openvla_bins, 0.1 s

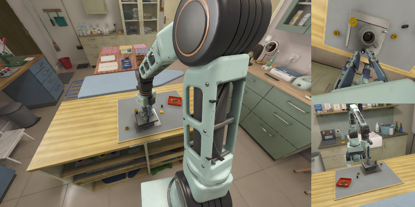R -50 74 674, -1 72 70, 64 -53 55, 26. Base. Camera 649, 0 -72 -69

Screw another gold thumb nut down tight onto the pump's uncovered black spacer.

125 120 119 127 128 128 48 128 128 128
